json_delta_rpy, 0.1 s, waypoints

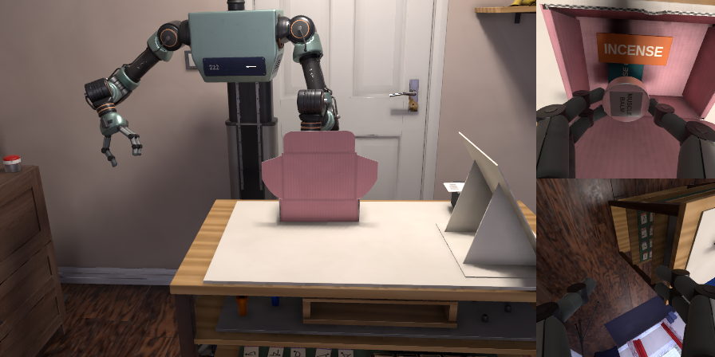R 441 -300 161, 26 41 -88, 0 91 42, 74, tips 0 -46 146, 12 45 147, -12 45 147. L 508 314 114, 16 1 -99, -10 99 -1, 47, tips 0 34 145, 12 -32 147, -12 -29 146. Base. Camera 1887 469 592, -93 -19 -32, -19 98 -3

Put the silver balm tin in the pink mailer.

{"right": {"position": {"x": 0.0, "y": 0.4, "z": 0.2}, "rotation": {"roll": -0.3, "pitch": -0.1, "yaw": -0.1}, "thumb": {"thumb_x": 0.0, "thumb_y": 0.7, "thumb_z": 0.2}, "index": {"index_x": 0.0, "index_y": 0.3, "index_z": 0.0}, "middle": {"middle_x": 0.0, "middle_y": 0.3, "middle_z": 0.0}}, "left": {"position": {"x": -0.1, "y": -0.4, "z": -24.2}, "grip": 0.26, "thumb": {"thumb_x": 0.0, "thumb_y": -11.2, "thumb_z": -2.8}, "index": {"index_x": 0.0, "index_y": 8.2, "index_z": -1.9}, "middle": {"middle_x": 0.0, "middle_y": 7.0, "middle_z": -1.7}}, "base": {"forward": -0.3, "left": -0.7, "turn_left": 0.0}}
